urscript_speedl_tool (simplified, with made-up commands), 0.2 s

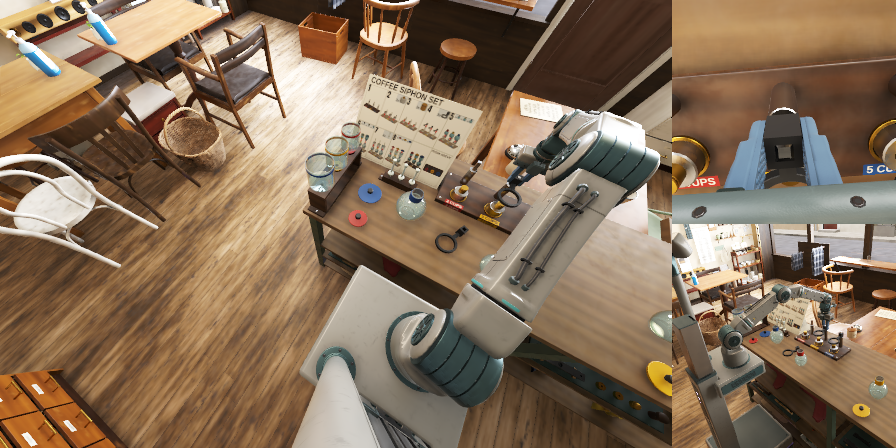R 635 636 495, 1 100 0, 86 -1 -51, 24. Base. Camera 1520, 0 89 45, 100 0 0

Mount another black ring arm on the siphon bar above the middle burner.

speedl(in_tool([-0.003, 0.001, 0.032, 0.00, 0.00, 0.00]), a=5)
rq_move(254)
set_base([0.000, 0.000, 0.00])
